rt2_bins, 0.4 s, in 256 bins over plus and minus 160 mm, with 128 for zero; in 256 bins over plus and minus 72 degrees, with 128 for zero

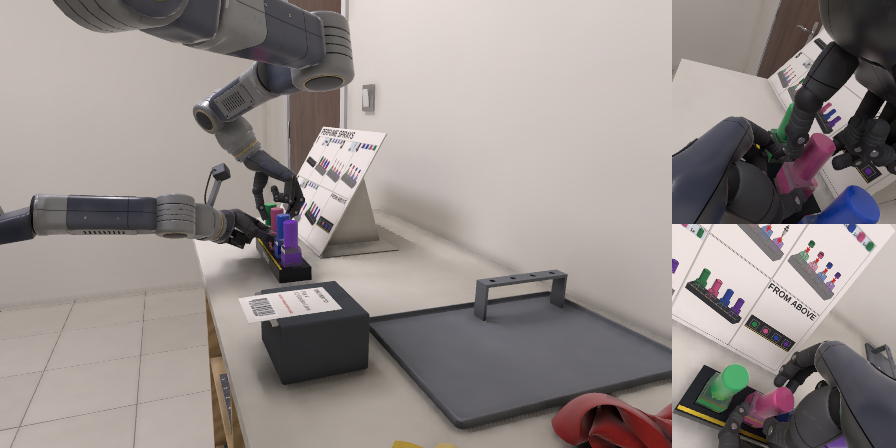R 554 -88 940, -1 0 -100, 61 -79 -1, 34, tips 16 22 125, 24 72 126, 6 71 125, -10 41 66, -22 39 60. L 545 -75 889, 62 -61 -50, -72 -69 -6, 14, tips 18 -26 124, 20 -67 125, 6 -44 63, -10 -41 57, -22 -41 52. Base. Camera -263 -584 1149, 89 39 -24, 41 -91 1

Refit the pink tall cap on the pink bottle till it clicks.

0 129 128 129 127 127 128 193 127 133 128 128 122 128 128 124 128 128 128 128 128 128 128 128 128 128 128 128 128 255 128 126 126 128 131 127 128 128 128 128 127 127 128 128 128 128 128 128
